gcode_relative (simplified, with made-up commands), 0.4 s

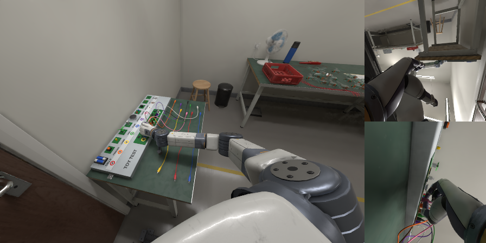R 701 -121 793, 81 -39 -44, 45 89 6, 0, tips 15 36 105, 18 56 109, 6 45 63, -10 43 56, -22 42 51. L 91 278 675, 68 -20 70, -24 85 47, 96, tips 15 12 123, 21 -106 124, 4 -106 125, -13 -107 122, -28 -104 102. Base. Head -30 44. Camera 118 -40 1376, 62 -35 -70, -50 -87 0

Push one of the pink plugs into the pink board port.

T1 G91 G1 X0.8 Y1.4 Z9.5
